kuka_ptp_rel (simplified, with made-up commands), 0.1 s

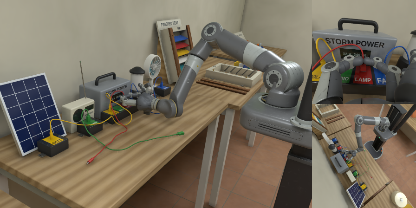R joints 23 71 34 112 21 -98 87, 770 76 90, 100 2 -4, 2 -100 3, 0, tips 0 -14 158, 30 124 157, 0 8 160, -30 125 157. Torso joints 796. Base. Camera -93 1257 646, 46 -81 -37, -85 -52 9

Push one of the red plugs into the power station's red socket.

SET_thumb({thumb_x 0.0, thumb_y -4.3, thumb_z -0.9})
